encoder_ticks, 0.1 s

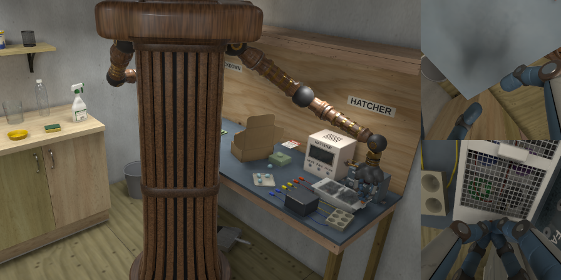R joints 83 54 83 59 -55 -77 -58, -209 -872 919, 0 0 -100, 8 -100 0, 2, tips 0 -10 180, 11 0 179, 0 12 179, -12 0 180. L joints 27 52 -78 78 51 -92 94, 730 89 1019, 0 -1 -100, -67 -74 1, 46, tips 0 32 163, 144 0 159, 0 -33 163, -146 0 157. Torso joints 602. Base. Camera -1605 -21 1858, 91 -7 -42, -6 -100 3
2989,2659,2996,2715,1421,1173,1388,2,0,-10,180,11,0,179,0,12,179,-12,0,180,2358,2645,1158,2941,2631,1003,3122,46,0,32,163,144,0,159,0,-33,163,-146,0,157,602,0,0,2048

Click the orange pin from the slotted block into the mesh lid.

2996,2654,2996,2700,1422,1184,1394,0,0,-3,176,3,0,174,0,3,174,-2,0,175,2357,2645,1159,2942,2630,1002,3124,46,0,33,163,147,0,156,0,-33,163,-146,0,158,602,0,0,2048
